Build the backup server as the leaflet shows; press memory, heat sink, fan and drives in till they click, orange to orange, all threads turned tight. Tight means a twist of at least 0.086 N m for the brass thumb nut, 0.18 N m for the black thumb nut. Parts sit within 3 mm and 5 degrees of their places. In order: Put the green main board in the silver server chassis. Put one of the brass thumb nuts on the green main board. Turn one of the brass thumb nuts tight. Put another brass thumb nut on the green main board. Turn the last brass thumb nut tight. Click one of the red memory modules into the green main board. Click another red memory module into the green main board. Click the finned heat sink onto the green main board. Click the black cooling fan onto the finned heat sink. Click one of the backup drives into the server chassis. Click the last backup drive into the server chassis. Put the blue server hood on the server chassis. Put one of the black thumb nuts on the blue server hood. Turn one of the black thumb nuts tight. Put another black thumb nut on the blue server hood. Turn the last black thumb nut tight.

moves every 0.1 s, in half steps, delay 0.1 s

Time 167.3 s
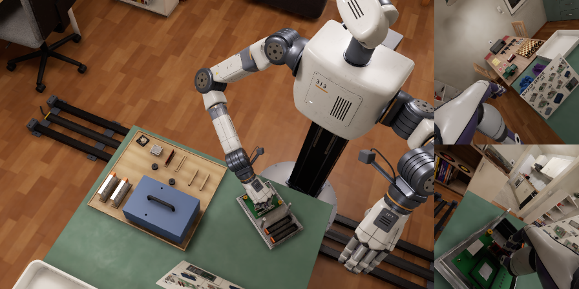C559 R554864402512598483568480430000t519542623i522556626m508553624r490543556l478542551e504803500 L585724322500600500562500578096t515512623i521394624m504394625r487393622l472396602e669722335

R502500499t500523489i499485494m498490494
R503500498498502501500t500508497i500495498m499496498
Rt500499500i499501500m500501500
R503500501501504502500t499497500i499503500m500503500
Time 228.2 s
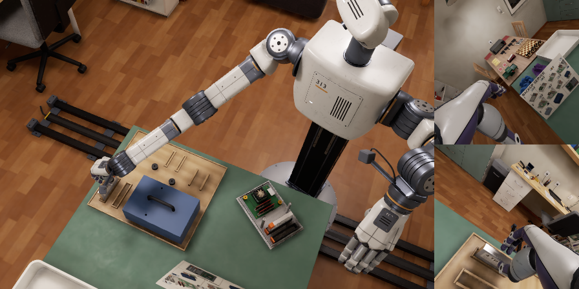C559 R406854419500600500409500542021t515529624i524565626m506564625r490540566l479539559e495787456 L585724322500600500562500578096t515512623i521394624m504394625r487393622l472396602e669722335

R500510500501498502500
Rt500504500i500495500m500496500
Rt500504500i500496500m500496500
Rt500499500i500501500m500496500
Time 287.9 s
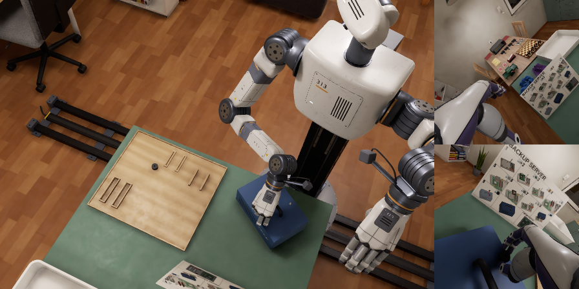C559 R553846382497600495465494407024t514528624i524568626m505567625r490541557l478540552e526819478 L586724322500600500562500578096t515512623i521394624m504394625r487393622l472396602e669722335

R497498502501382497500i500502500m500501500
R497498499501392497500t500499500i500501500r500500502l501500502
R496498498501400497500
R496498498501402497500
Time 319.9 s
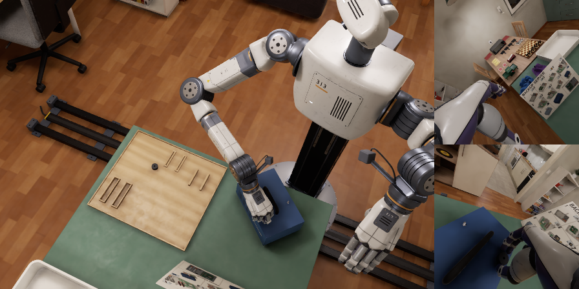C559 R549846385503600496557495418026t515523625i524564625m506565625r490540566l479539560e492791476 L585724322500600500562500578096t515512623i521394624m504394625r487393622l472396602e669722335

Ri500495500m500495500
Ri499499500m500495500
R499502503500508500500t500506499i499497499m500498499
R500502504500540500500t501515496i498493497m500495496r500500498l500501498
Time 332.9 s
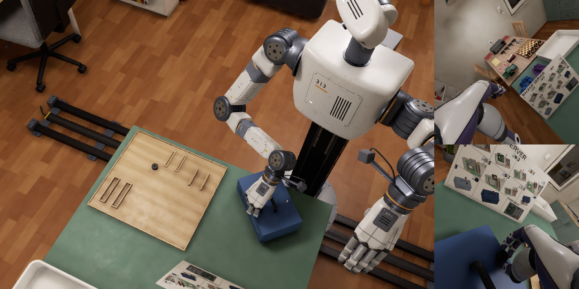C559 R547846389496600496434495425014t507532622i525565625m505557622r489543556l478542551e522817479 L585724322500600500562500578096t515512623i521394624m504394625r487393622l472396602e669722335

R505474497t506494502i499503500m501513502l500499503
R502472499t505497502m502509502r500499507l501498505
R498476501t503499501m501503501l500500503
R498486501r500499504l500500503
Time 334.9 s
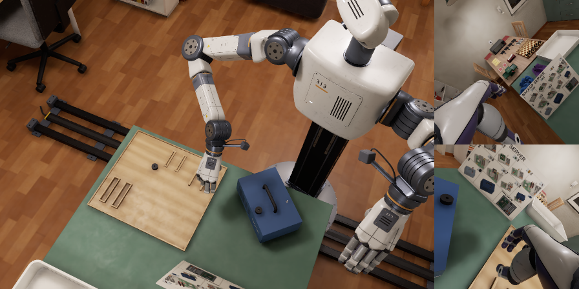C559 R504844414499600496477496403032t515523624i524571625m506571625r490541566l479539559e492781517 L585724322500600500562500578096t515512623i521394624m504394625r487393622l472396602e669722335

R406518554499472498500
R418516546500474500500
R427516542500476500500
R431516540500478500500
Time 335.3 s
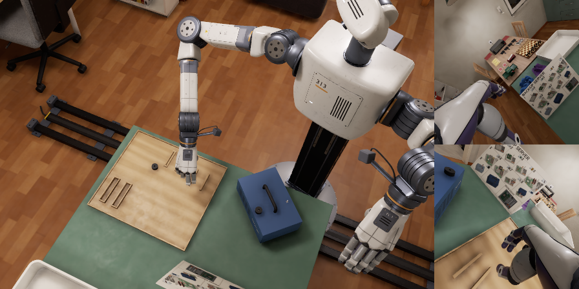C559 R485848424500600496496496400032t515523624i524571625m506571625r490541566l479539559e488765524 L585724322500600500562500578096t515512623i521394624m504394625r487393622l472396602e669722335

R429518541500480500500
R429518541500478500500
R421522547500474500500
R411526550500470500500
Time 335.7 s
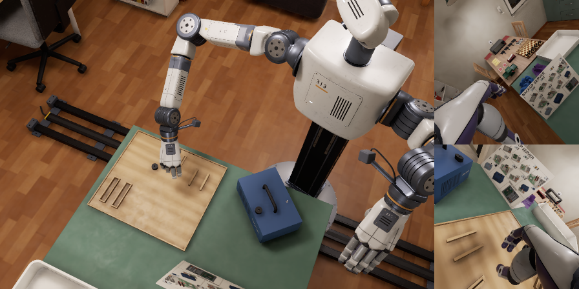C559 R470851433500600496511496401032t515523624i524571625m506571625r490541566l479539559e488762524 L585724322500600500562500578096t515512623i521394624m504394625r487393622l472396602e669722335

R409530551497470499500
R416532547497472499500
R437530536500478500500
R459528524501486502500
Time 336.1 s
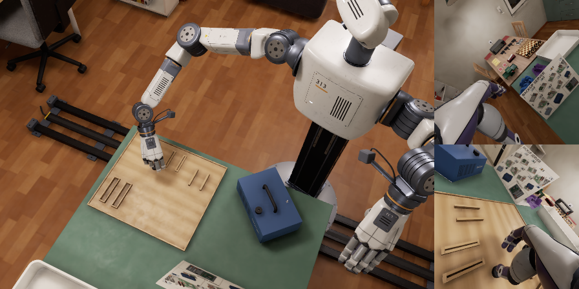C559 R451858443502600495532494406032t515523624i524571625m506571625r490541566l479539559e488772518 L585724322500600500562500578096t515512623i521394624m504394625r487393622l472396602e669722335

R480516513
R493506504501498502500
hold
hold
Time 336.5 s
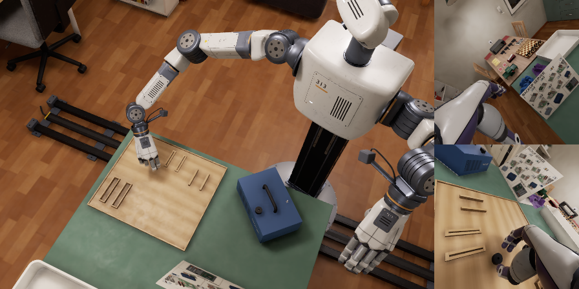C559 R448860445502600495535495407032t515523624i524571625m506571625r490541566l479539559e488774515 L585724322500600500562500578096t515512623i521394624m504394625r487393622l472396602e669722335

hold
R502512499
R502524496
R502530496
R501528497
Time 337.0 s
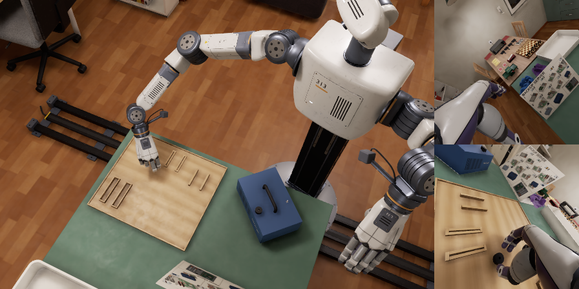C559 R448864444502600495535495407032t515523624i524571625m506571625r490541566l479539559e488777514 L585724322500600500562500578096t515512623i521394624m504394625r487393622l472396602e669722335

R500524500
R500520500t500504500i500496500m500496500
R500510500500498500500
R502504499t500504500i500496500m500496500
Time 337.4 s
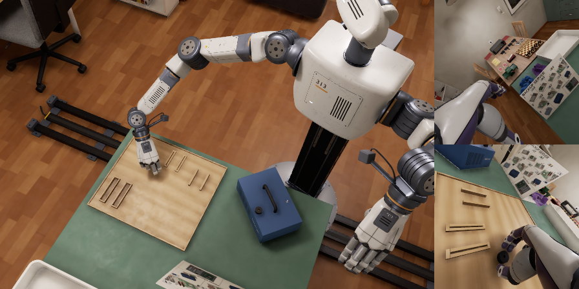C559 R448868444502600495535495407029t515525624i524569625m506569625r490541566l479539559e489780511 L585724322500600500562500578096t515512623i521394624m504394625r487393622l472396602e669722335

Rt500504500i500496500m500496500
Ri500496500m500496500
Rt500504500i500496500m500496500
R498498501500502500500t500499500i500496500m500501500
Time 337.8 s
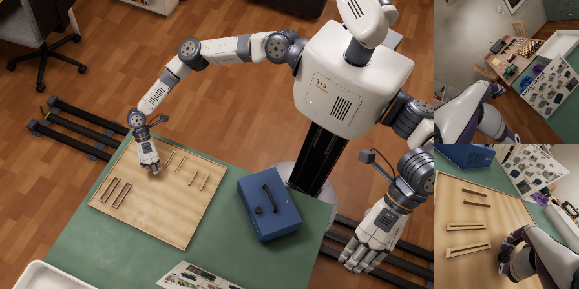C559 R449868444502600495536495407021t515528624i524564625m506565625r490541566l479539559e489780511 L585724322500600500562500578096t515512623i521394624m504394625r487393622l472396602e669722335

R498494501i500495500m500501500
R500488500t500506499i499498500m500497499
R502480499t501513497i499497499m500494498r500500497l500500497
R500476500t501510498i499500499m500495499
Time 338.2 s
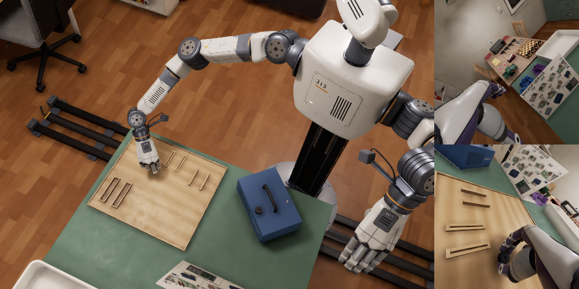C559 R448867444502600495535495407020t515528624i524562626m506564625r490541566l479539559e489778513 L585724322500600500562500578096t515512623i521394624m504394625r487393622l472396602e669722335

R500482500t501509498i499498499l501500497
Rt501510497i499496498m500495498r500500497l501501498
R500500500t500511497m499494498l501501498
Rr500500497l500500498
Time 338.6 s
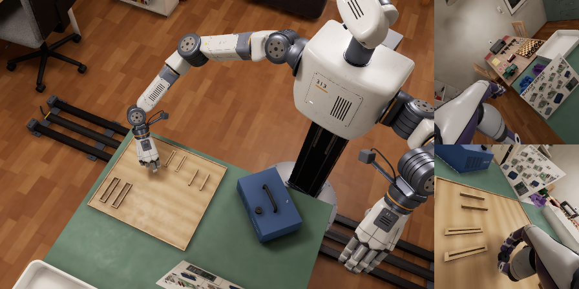C559 R449864444502600495535495407018t516530624i523562625m507564625r490540562l479540556e488777514 L585724322500600500562500578096t515512623i521394624m504394625r487393622l472396602e669722335

Ri500495499r500501497l500500498
R509492496500494500500l500500498
R523480492500486500500
R546468482500474500500i499496499r500501497l500501498
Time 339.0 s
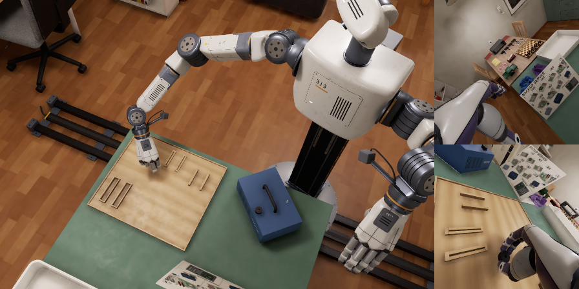C559 R450863443502600495538495408018t515530624i524562625m506564625r490541559l479540553e488776515 L585724322500600500562500578096t515512623i521394624m504394625r487393622l472396602e669722335

R571462473500462500500
R590460463500450500500
R598460460500444500500t500511497m500493498r500501499l500501499
R603460460499440498500t500513496i499495498m500492497
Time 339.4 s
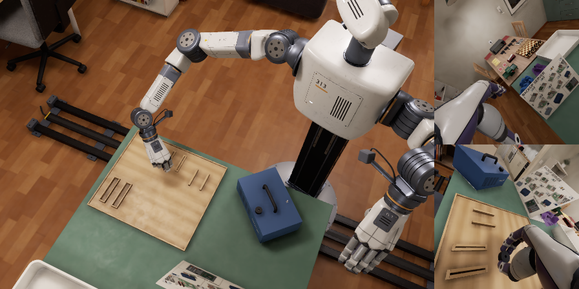C559 R465855438503600496563495422018t515530624i524562625m506564625r490542556l478541551e487773515 L585724322500600500562500578096t515512623i521394624m504394625r487393622l472396602e669722335

R605464460501440497500t500515496i499494498e489498476
R606466458502440499500t500516495m500491496
R606466458500440500500i499494498
R608468457499440498500
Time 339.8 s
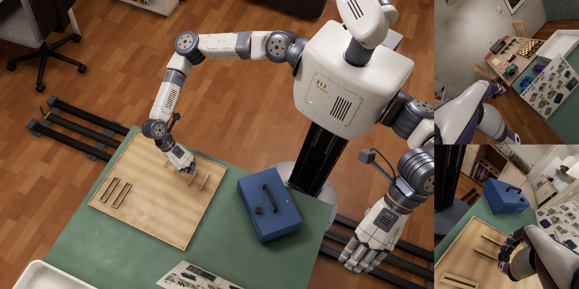C559 R484849431504600497587495451017t515531624i523562625m506564625r490543556l478542551e486773511 L585724322500600500562500578096t515512623i521394624m504394625r487393622l472396602e669722335

R606468458501440497500t500514496m500492497
R606470458502440499500t500515495
R608472457500438500500t500510497i500497499m500494498
R609474458500440500500e501524409
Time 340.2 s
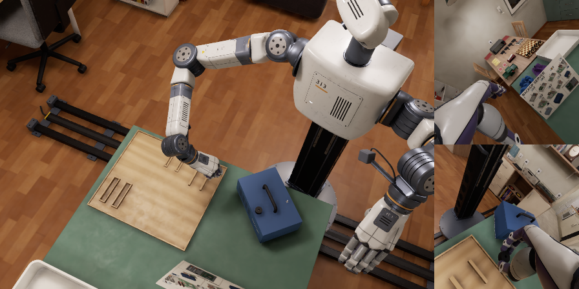C559 R506842423505600499600495492017t515531624i523561625m506564625r490543556l478542551e485778500 L585724322500600500562500578096t515512623i521394624m504394625r487393622l472396602e669722335

R609474458502440499500
R608476457502440499500
R610480457501438497500
R609482458499440498500t499511497i499496499
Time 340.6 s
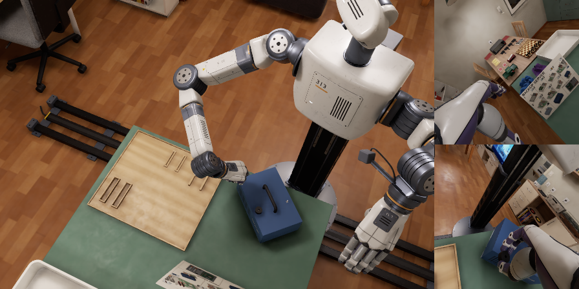C559 R531836414505600502592495540018t515530624i524562625m506564625r490543556l478542551e488785473 L585724322500600500562500578096t515512623i521394624m504394625r487393622l472396602e669722335

R610482457500438500500t500512496m500493497
R609486456500438500500t500514496i499495499m500492497e549496366
R610492457500440500500e554478363
R607502459500442500500t500515495i499494498m500491496e560466368
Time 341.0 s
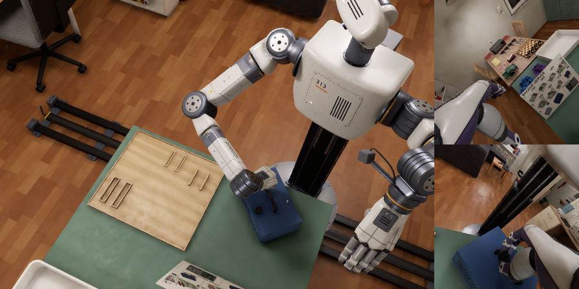C559 R554833405504600504565495575017t515531624i524562625m506564625r490543556l478542551e499785446 L585724322500600500562500578096t515512623i521394624m504394625r487393622l472396602e669722335

R598512463500446500500e573474384
R576522470499456498500e566476410
R549530483499472498500t500513496i499496499m500492497e549486442
R523528492500486500500t500514496i499495499
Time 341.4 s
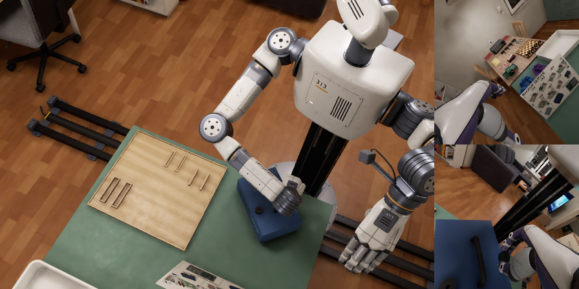C559 R573836398502600505535495594017t515531624i524561625m506564625r490543556l478542551e512780427 L586724322500600500562500578096t515512623i521394624m504394625r487393622l472396602e669722335

Rt500513496i499496499
R500504500t500510497i499497499m500494497
hold
hold
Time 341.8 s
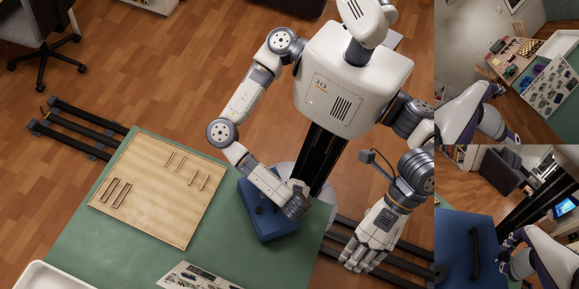C559 R574839398502600505532494595018t515530624i523562625m506564625r490543556l478542551e513780426 L585724322500600500562500578096t515512623i521394624m504394625r487393622l472396602e669722335

R500510500501500494500
R498520501501500490500
R498524501501502490500
R498520501501502490500
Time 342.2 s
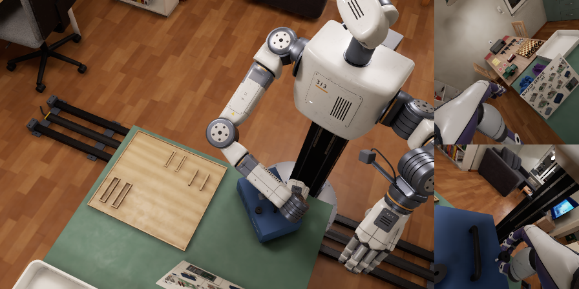C559 R574842398506600506531492595018t515530624i523562625m506564625r490543556l478542551e513783428 L585724322500600500562500578096t515512623i521394624m504394625r487393622l472396602e669722335

R500516500
R500512500
R500510500
R498512501500506500500t500511497i500496499m500493498
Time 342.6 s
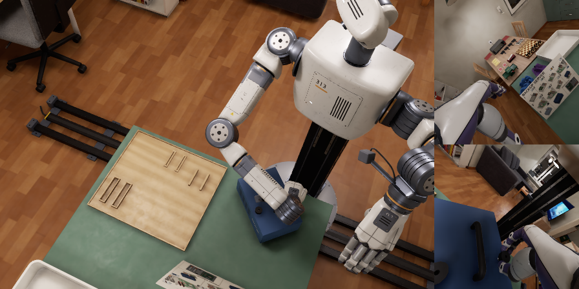C559 R575845398510599506532491594018t515530624i523562625m506564624r490543556l478542551e513784429 L585724322500600500562500578096t515512623i521394624m504394625r487393622l472396602e669722335

R499512503500546500500t500513497
R498512504500592500500t500515496i499495499m500492498e443524577
R497508507500618500500i499494498m500491497
R499500506500622500500t500512496
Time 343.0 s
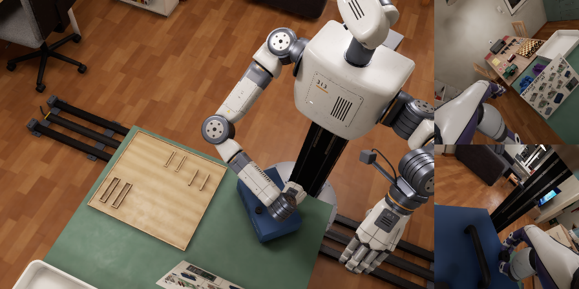C559 R575846398511599502568491573017t514531624i524562625m506565625r490543556l478542551e504788442 L585724322500600500562500578096t515512623i521394624m504394625r487393622l472396602e669723335

R502502506500622500500t501514496
R504500502500622500500m500490496
R504500502499616498500
R504500502499608498500t503514496
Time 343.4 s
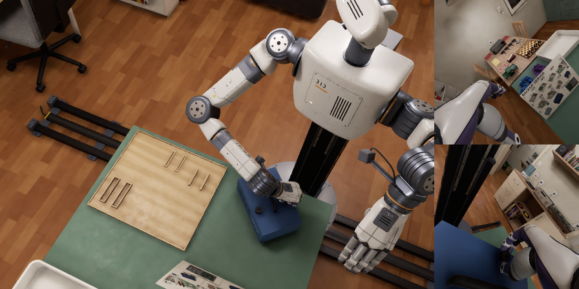C559 R575846399508599493600492497017t513531624i524562625m506564625r490543556l478542551e495793465 L585724322500600500562500578096t515512623i521394624m504394625r487393622l472396602e669723335

R506500501499602498500
R507500500499598498500
R507500500499598498500e575582583
R506500498498604501500
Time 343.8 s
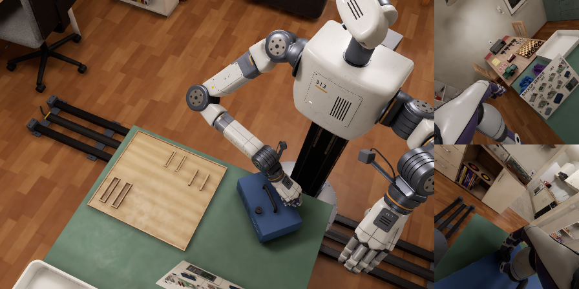C559 R575846399502599490573491432017t513531624i524561625m506564625r490543556l478542551e502804482 L585724322500600500562500578096t515512623i521394624m504394625r487393622l472396602e669722335

R506500498498604501500
R503500498498574501500
R503500498500534500500
hold
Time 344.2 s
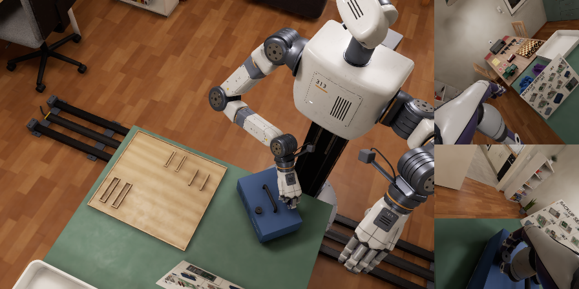C559 R576846399496599490523491403017t513531624i524561625m506565625r490543556l478542551e520816491 L586724322500600500562500578096t515512623i521394624m504394625r487393622l472396602e669722335

Rt505515496
R502500499
R500500500501498497500t502508498i499497499m500495498
R498498497506498491500t499501500i500499500m500499500
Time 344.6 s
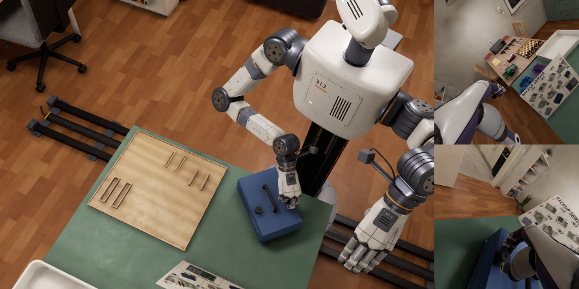C559 R576846399496599490522491403017t514531624i524561625m506564625r490543556l478542551e520816490 L585724322500600500562500578096t515512623i521394624m504394625r487393622l472396602e669722335

R495498496510498489500t499498500i500502500m500502500
R496498498507500493500t499496500i500504500m500504500
R497500499503480498500m500504500
R500502500500436500500m500502500
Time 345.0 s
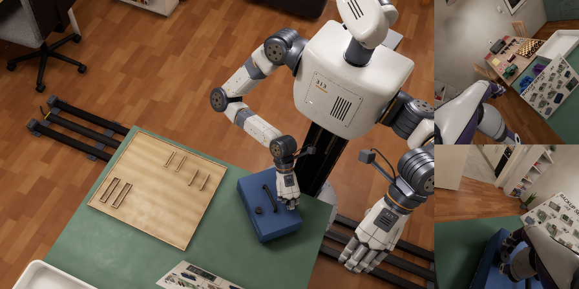C559 R575846399502600495524495403023t513528624i524564625m506567625r490543556l478542551e517815488 L585724322500600500562500578096t515512623i521394624m504394625r487393622l472396602e669722335

R497502499500402500500t501499500i500503500r500498502l500499501
R493500497500390500500t501499500r500498506l501498505
R492498495501388497500l500499504
R495498496501388497500t501499500i500501500l500499503e459434403
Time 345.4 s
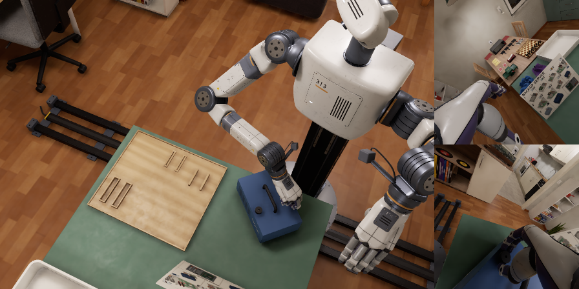C559 R575846399503600497579496438027t514526624i524567625m506568625r490541560l478540554e499799473 L585724322500600500562500578096t515512623i521394624m504394625r487393622l472396602e669722335

R500496496501390497500i500501500r500500502l501498503
R502498499500384500500r500500502l501498503
R501498497500380500500r500500502
R502500496502378499500r500500502l500500502
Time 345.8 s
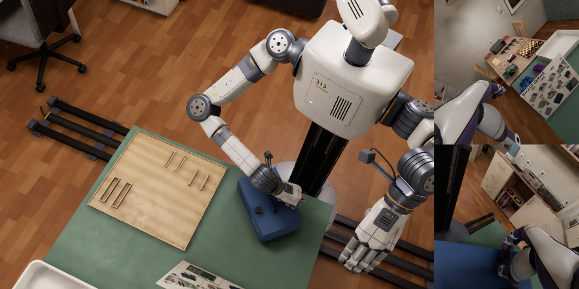C559 R575846398504600500599496514028t515525624i524568625m506568625r490540563l479538557e500791452 L585724322500600500562500578096t515512623i521394624m504394625r487393622l472396602e669722335

R502500496502378499500t500504500i500496500m500496500r500500503l500501502
R503498498502378499500
R502498499501382502500m500496500
R502498499501418502500t500503500i500501500m500496500
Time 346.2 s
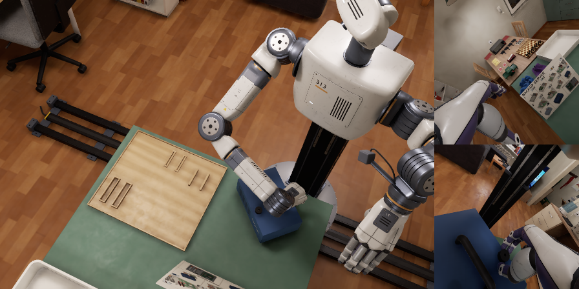C559 R575846398504600503563495577023t515528624i524566625m506566625r490540566l479539559e509788436 L585724322500600500562500578096t515512623i521394624m504394625r487393622l472396602e669722335

R500500500501470502500t500503500m500498500
R496500500501536502500t500501500i499498500m500499500e478504521
R497502502500588500500t501507498i499495499m500497498r500500498l500500498
R495502503500614500500t502513496i499492498m500494497r500500497l501500497
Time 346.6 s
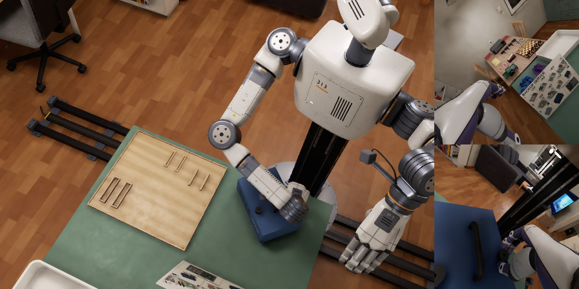C559 R575846398502600504550495586021t515530624i524567625m506564626r490540566l479539560e511787434 L586724322500600500562500578096t515512623i521394624m504394625r487393622l472396602e669722335

R498500504500620500500t502515495i499491498m500493497
R498500504500622500500t503515496m500493498r500500497l501501497e442522616
R500500504499622498500i499492498r500500497
R500500504499618498500t504514496l500500498
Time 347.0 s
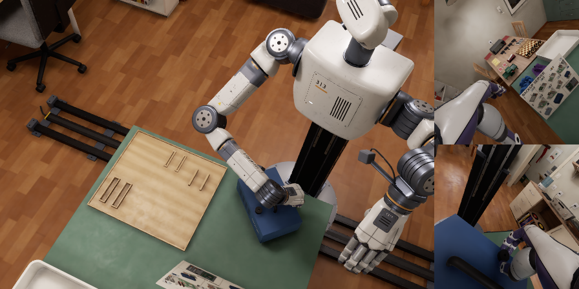C559 R575846398504600501598496520017t513532623i524565625m506563625r490540563l479540556e499792456 L585724322500600500562500578096t515512623i521394624m504394625r487393622l472396602e669722335

R500500504499616498500r500500497l500500498
R503500505499612498500l500500498
R505500504499608498500e534558593
R505500504499606498500t505515495r500501497l500501498
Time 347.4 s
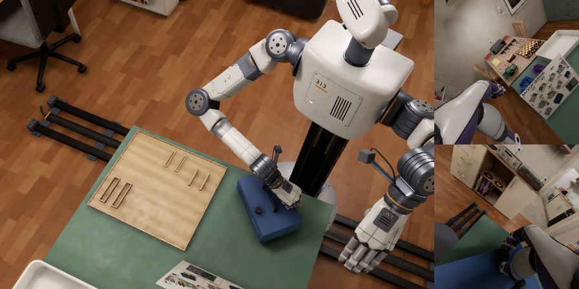C559 R575846398504600498582495443017t513532624i524564625m506562625r490540560l479540553e499800475 L585724322500600500562500578096t515512623i521394624m504394625r487393622l472396602e669722335

R507500503498612501500
R507498503498600501500
R506498501497558499500
Rt503509498i499495499m500496499
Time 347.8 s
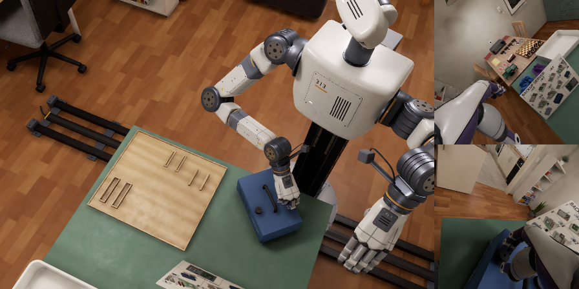C559 R575846399502600495531495405017t513532624i524564625m506562625r490541557l479541552e513812486 L585724322500600500562500578096t515512623i521394624m504394625r487393622l472396602e669722335

R504498500500502500500t501501500i500499500m500499500
R504498500500484500500t500498500i500502500m500502500
R504500500501442502500t500496500i500504500m500504500
R503500501500404500500i500504500
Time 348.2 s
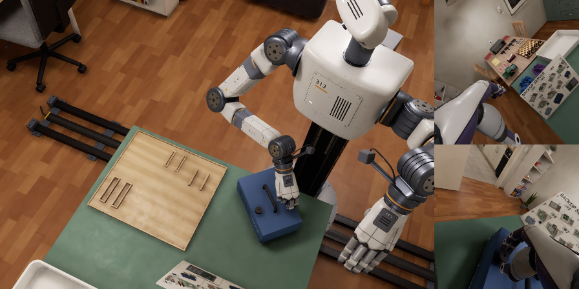C559 R575846399502600495531495405020t513529624i524565625m506564625r490541557l479541552e511811485 L585724322500600500562500578096t515512623i521394624m504394625r487393622l472396602e669722335

R499500498500390500500i500502500
R495498496501392497500
R495498496501394497500m500502500r500500501l500500501e460434409
R497498495501390497500t501499500r500499502
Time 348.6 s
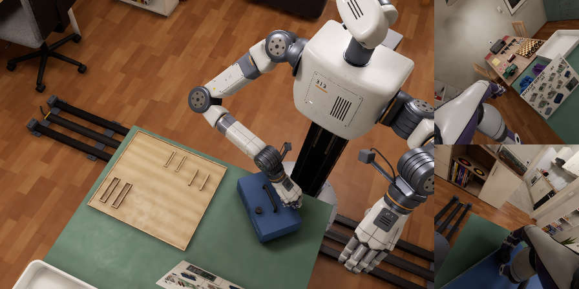C559 R575846399504600498587495451025t513527624i524568625m506566625r490541557l479541552e496794468 L585724322500600500562500578096t515512623i521394624m504394625r487393622l472396602e669722335

R502498496502386499500r500500504l500499502
R502498496500380500500t502498500i500501500m500501500r500499503l500498505
R503500498500378500500r499501505l500499504
R503500498502376499500
